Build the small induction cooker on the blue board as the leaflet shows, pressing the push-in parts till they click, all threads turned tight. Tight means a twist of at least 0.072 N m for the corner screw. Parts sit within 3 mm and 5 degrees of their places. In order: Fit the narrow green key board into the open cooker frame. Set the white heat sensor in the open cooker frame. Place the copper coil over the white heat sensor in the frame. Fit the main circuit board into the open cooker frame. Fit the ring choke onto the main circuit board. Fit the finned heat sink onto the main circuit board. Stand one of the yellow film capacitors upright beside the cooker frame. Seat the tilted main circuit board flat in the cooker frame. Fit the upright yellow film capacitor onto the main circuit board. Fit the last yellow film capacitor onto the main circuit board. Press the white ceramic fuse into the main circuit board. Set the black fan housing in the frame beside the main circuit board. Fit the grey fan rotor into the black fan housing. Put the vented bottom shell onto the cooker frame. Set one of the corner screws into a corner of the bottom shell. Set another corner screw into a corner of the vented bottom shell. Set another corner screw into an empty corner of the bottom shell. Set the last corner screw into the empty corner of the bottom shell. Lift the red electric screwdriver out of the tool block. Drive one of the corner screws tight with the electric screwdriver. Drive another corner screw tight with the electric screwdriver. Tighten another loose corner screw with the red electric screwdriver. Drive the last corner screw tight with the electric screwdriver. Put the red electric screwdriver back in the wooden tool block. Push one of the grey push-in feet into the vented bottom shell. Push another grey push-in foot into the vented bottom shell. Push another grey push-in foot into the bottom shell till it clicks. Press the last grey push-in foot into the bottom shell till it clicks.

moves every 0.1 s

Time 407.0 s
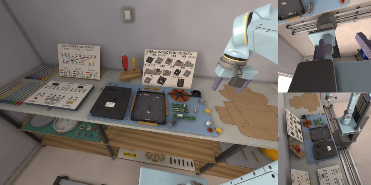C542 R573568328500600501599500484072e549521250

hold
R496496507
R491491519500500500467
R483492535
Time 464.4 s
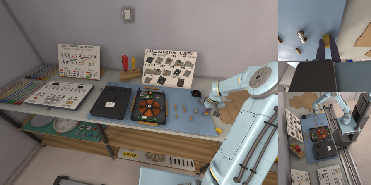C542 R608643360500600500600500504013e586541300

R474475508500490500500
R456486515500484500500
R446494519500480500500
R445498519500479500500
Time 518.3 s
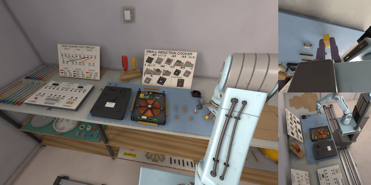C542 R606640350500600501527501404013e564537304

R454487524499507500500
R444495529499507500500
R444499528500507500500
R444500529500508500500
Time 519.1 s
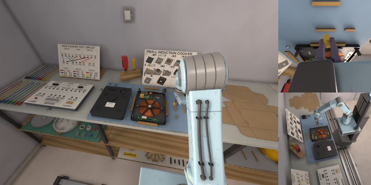C542 R559636374500600500504500400013e538540309

R444500529500508500500
R444500529500508500500
R444500529500507501500
R444500528500507501500
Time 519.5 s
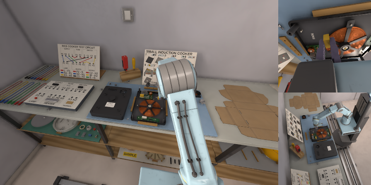C542 R533636387500600500492500400013e525548315

R447501527501507500500
R458506521501506500500
R473511514500504500500
R488509508
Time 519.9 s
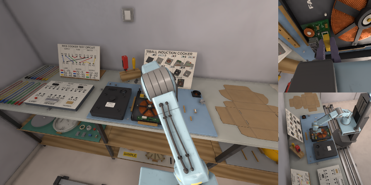C542 R515639396500600500483500401013e515558321

hold
hold
hold
hold
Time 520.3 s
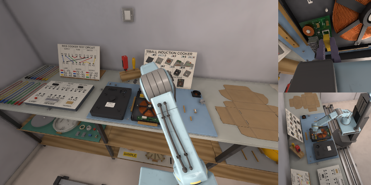C542 R514639397500600500483500401013e515559321

R501502500
R502504500
R502505500
R501505500
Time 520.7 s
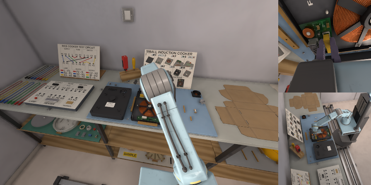C542 R515641397500600500483500401013e515559322

R500505500
R500505500
R500504500
R500505500
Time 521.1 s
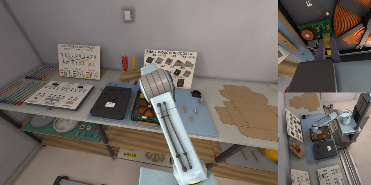C542 R515643397500600500483500401013e515560322

R500505500
R500507500500500500500
R500509500
R500511500
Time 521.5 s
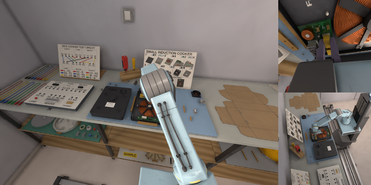C542 R514643398499600500483500401013e515560323

R500501501500500500500
hold
R500501500
hold
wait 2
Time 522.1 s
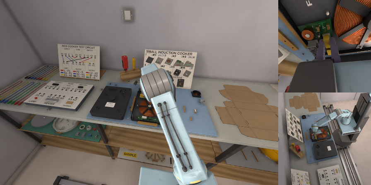C542 R515643397499600500483500401013e515559322

R500501500500500499500
hold
R500500499
R500502499
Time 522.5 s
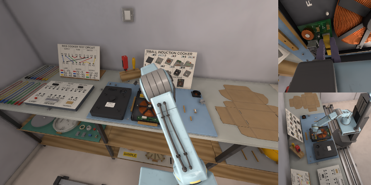C542 R515643397500600500483500401013e515559322

R500504500
R500506500
R500509500
R500511500
R500513500
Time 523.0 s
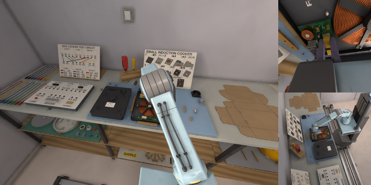C542 R514643398499600501483501401013e515560323

R500515500
R500518500499500499500
R500501501499500500500
hold
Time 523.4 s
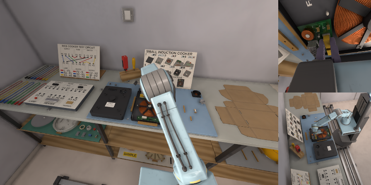C542 R515643397499600500483500401013e515560322

hold
hold
R500500500
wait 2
R500498500500500499500
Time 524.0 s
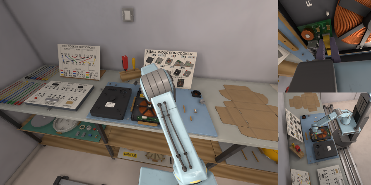C542 R515643397499600500483500401013e515560323

R500497500
R500496500
R500495500
R500494500
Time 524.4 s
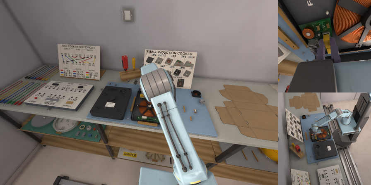C542 R515641397500600500483500401013e515559322

R500493500
R500493500
R500494500
R500497500
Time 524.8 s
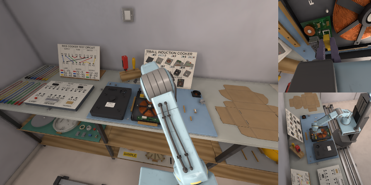C542 R515638397500600500483500401013e515558321

hold
hold
R507493499501498505500
R515487498501495510500
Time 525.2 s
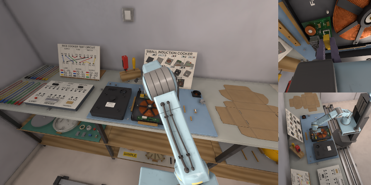C542 R517636397495600501485500401013e517557321

R528488496502492518500
R535495495501489524500
R541497495501487527500e558494509
R540498495500487528500e557504513
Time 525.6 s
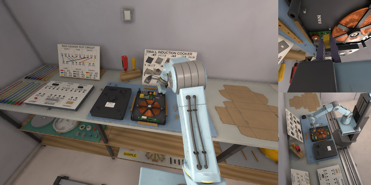C542 R532634395461592499503500400013e538551322

R540499495498487528500
R543499495497487529500
R543500494495486529500
R541501494494486528500
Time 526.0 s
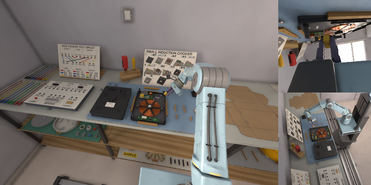C542 R550633392429568483523500403013e565560329

R538508496493488525500
R530520497494491519500
R519528498496494513500
R508525499
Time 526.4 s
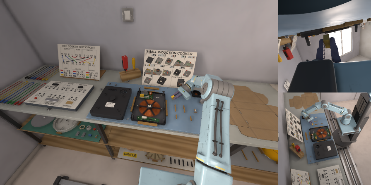C542 R562642391417546470535501406013e584579336

R501516499
R499507499
R500503500
hold
hold
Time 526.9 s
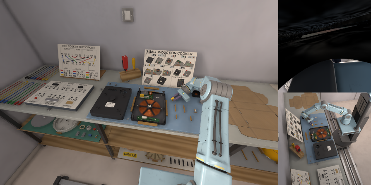C542 R562644391417547470535501406013e584582337

R500500500500500500510
R500500500500500500507
hold
hold
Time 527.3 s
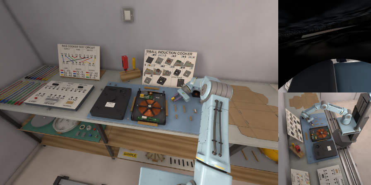C542 R562644391417547470535501406020e584582337

hold
R500500501
R499493502
R499480501
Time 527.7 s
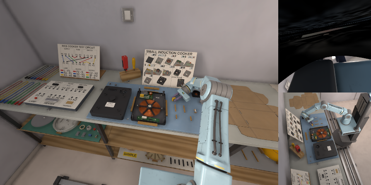C542 R562643391417546470535501406020e584582337

R500474500501500496500
R501479500504500489500
R501488501507500481503
R501494502510500473500
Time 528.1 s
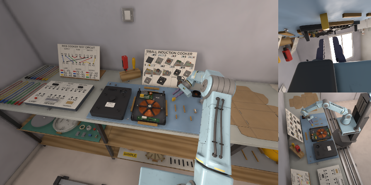C542 R562635392425561473535500406020e579571334

R502499502511500469500
R502500502512500467500
R503501502512500467500
R502501502512500467500
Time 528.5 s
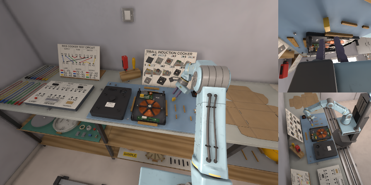C542 R563635393463592487535500406023e561556327

R502502502512500467500
R501501502512500467500
R502503502510500470500
R501504502508500476500
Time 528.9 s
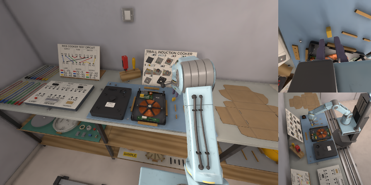C542 R563635394509600504535500406023e541549320

R501505501506500483500
hold
hold
hold
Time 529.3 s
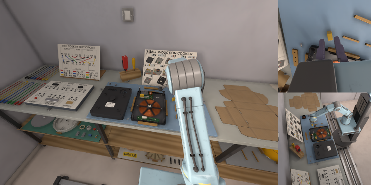C542 R563637394524597509535500406023e534549319

hold
R502503499503506490500
R503506497506511481500
R501511497506513477500
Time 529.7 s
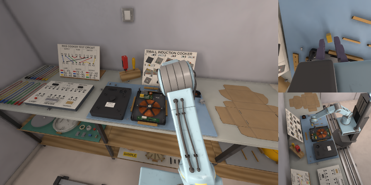C542 R564638393537592510527500404023e526551319

R504516497505514477500
R501519498503508485500
R500517499501502494477
R502511498
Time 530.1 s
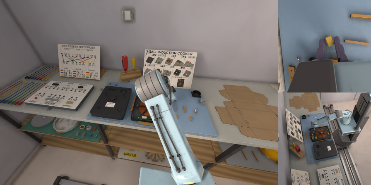C542 R565645392558581509514500401021e511562323

R500504498
hold
hold
hold
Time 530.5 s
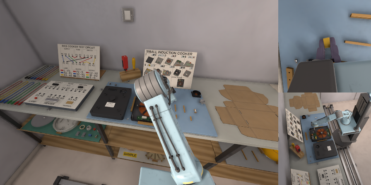C542 R565646392558581509514500401013e511562323

R500495499499501505500
R500490500498501512500
R501490500497500520500
R499495500496500527500
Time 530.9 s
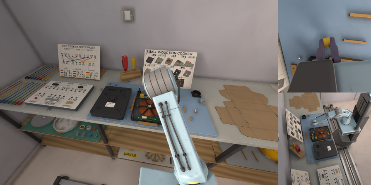C542 R565643392544590506514499401013e521556322

R499497500496500532500
R499499500496500534500
R499499500496500534500
R499499500495500534500
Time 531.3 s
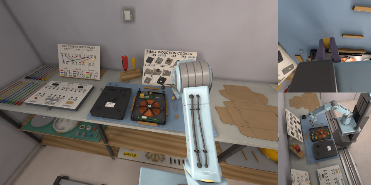C542 R564642391497600500513500401013e546551323

R499500500495500534500
R499502500496500535500
R499502500496500534500
R499502500496500533500
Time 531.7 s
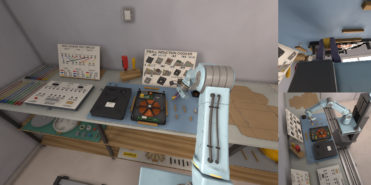C542 R564642391450586493514500401013e568558328

R499504500496500530500
R500505500497500526500
R500508500498500518500
R500510499498500509500
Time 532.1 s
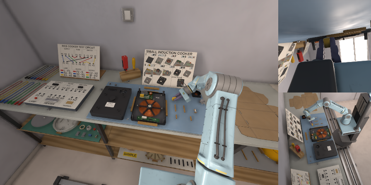C542 R564645391422561489514501401013e582570331

R499507500499500504500
hold
hold
hold
R500500499500500499510
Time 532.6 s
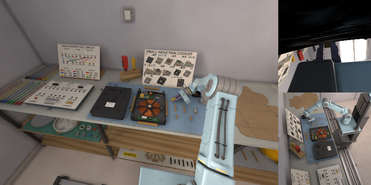C542 R564646391420558489514500401013e584572332

R500500499500500499507
R500500500
hold
R500500501
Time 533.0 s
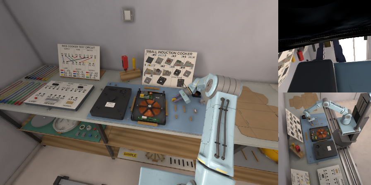C542 R564646391420559489514500401020e584571332

hold
R499493501
R499479501
R500474501501500497500
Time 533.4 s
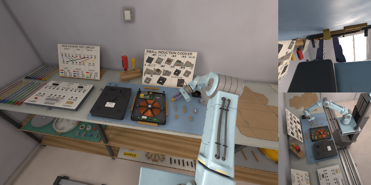C542 R564640392420560489514500401020e583570331

R501479501501500490500
R500488501502500482503
R500495501504500475500
R500500502504500470500
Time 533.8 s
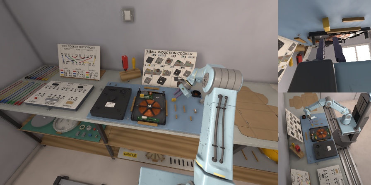C542 R564636392442581492514500401020e573560327

R500501502504500468500
R501502502504500469500
R501503501505500469500
R501504502504500473500
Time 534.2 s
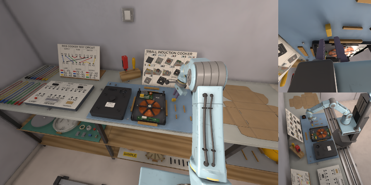C542 R564637393484599498514501401023e555552324

R500504501503500479500
R501504501502500486500
hold
hold
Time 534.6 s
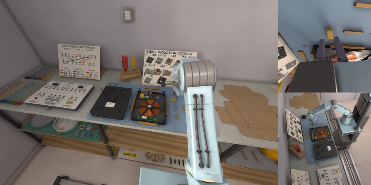C542 R564638393500600501514501401023e546551322

hold
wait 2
R500509497499504500500
R501517494499507501500
R501519496
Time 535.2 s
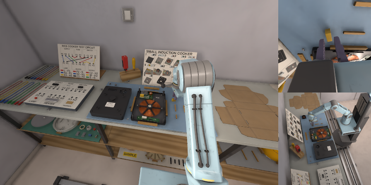C542 R564642392500600500509500400023e545552323

R501515498500502500477
R500509498
hold
R500500499
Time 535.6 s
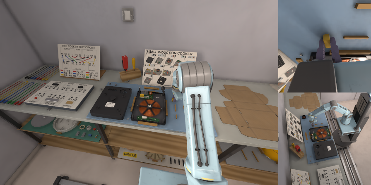C542 R564646391500600500507500400014e545553325

hold
hold
R496484500
R489470501500501500500
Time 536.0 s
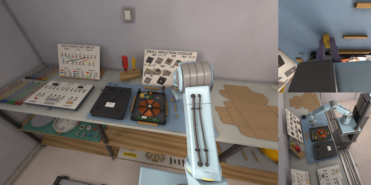C542 R564644391500600500507500400013e545552323

R468473503500504500500
R447487506500508500500
R436496508500509500500
R436499507501509500500
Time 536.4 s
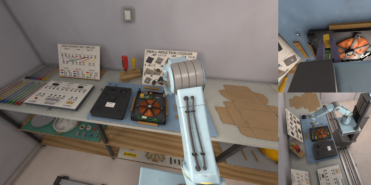C542 R544636393500600500497500400013e534550321

R437500508501509500500
R438501507500508500500
R452507505500506500500
R469511503500504500500
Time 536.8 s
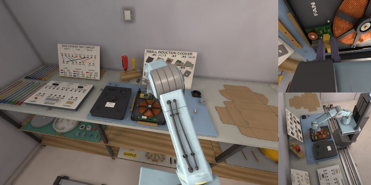C542 R518637396500600500485500401013e520555321

R485508502
hold
hold
hold
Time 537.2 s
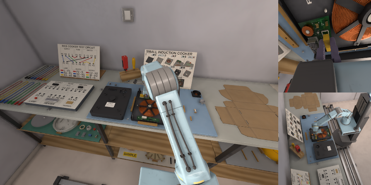C542 R514640397500600500484500401013e518557322

hold
R501502501
R501505501
R501506501
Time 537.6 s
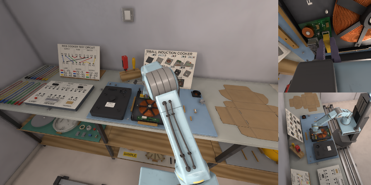C542 R514641397500600500484500401013e518557322

R501505500
R500505500
R500505500
R500505500
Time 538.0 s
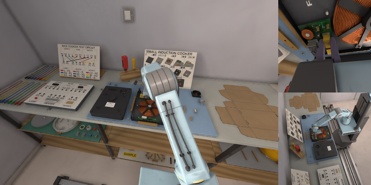C542 R515642397500600500484500401013e518558323

R500507500
R500509500
R500511500
R500501501
R500500500
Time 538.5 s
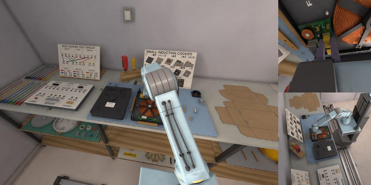C542 R515642397500600500484500401013e518558323

hold
hold
hold
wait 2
R500498500
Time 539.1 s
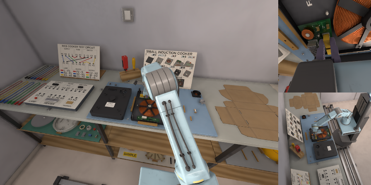C542 R515642397500600500484500401013e518558323

R500496500
R500495500
R499498500
R499502500
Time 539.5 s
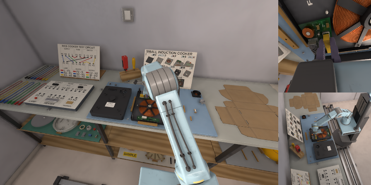C542 R514641397500600500484500401013e518558322

R499504500
R500504500
R500505500
R500505500
